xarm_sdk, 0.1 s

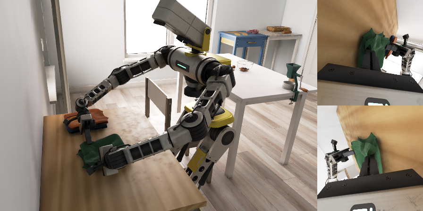R 567 -43 37, 7 83 -56, 2 -56 -83, 4. L 565 119 37, 10 -83 -55, -1 -56 83, 3. Base. Camera 803 1041 710, -44 -80 -41, -88 47 3
right.set_servo_cartesian([567.1, -43.1, 37.2, -124.1, -3.3, -2.8])
right.set_gripper_position(29)
left.set_servo_cartesian([564.6, 118.8, 37.1, 123.7, -3.5, 4.6])
left.set_gripper_position(27)
base.move(0.0, 0.0, 0.0)

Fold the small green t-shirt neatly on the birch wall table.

right.set_servo_cartesian([567.1, -41.5, 39.9, -124.1, -3.3, -2.8])
right.set_gripper_position(145)
left.set_servo_cartesian([564.6, 117.3, 39.7, 123.7, -3.5, 4.6])
left.set_gripper_position(142)
base.move(-0.1, 0.0, 0.0)
